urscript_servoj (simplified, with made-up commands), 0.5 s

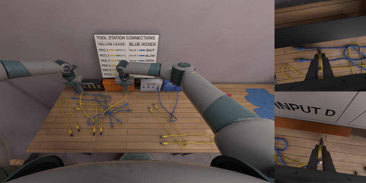R joints 74 2 -93 74 75 -82 74, 616 91 64, 1 0 -100, -1 -100 0, 12. L joints 94 55 -124 85 95 -59 28, 618 467 65, 0 0 -100, 0 -100 0, 12. Torso joints 832. Base. Head 0 52. Camera 133 3 700, 61 0 -79, 0 -100 0
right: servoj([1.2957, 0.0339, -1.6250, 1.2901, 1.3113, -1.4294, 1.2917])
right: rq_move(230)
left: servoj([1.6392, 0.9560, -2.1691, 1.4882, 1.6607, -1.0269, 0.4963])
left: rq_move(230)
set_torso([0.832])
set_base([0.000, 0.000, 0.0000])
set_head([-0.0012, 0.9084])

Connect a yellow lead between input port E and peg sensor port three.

right: servoj([1.2876, 0.0308, -1.6236, 1.2782, 1.3025, -1.4243, 1.2830])
right: rq_move(254)
left: servoj([1.6317, 0.9514, -2.1714, 1.4814, 1.6588, -1.0160, 0.4969])
left: rq_move(254)
set_torso([0.833])
set_base([0.000, 0.000, 0.0003])
